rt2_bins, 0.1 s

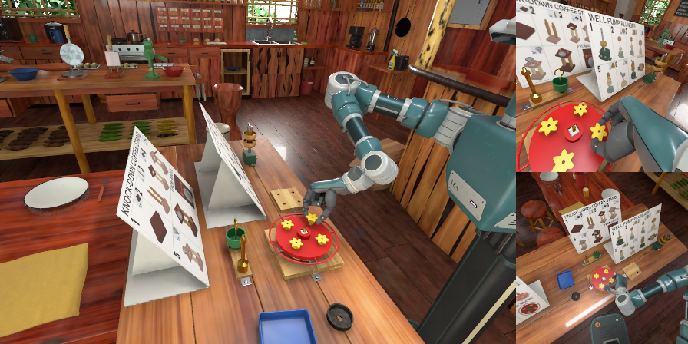R 449 -26 89, 28 30 -91, 76 -65 2, 16, tips 15 25 124, 15 66 126, 7 45 63, -10 43 56, -22 42 51. Base. Camera 587 576 593, 3 -85 -52, -100 -6 4

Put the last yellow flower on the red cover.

0 128 128 127 128 128 128 253 128 128 128 128 128 128 128 128 128 128 128 128 128 128 128 128 128 128
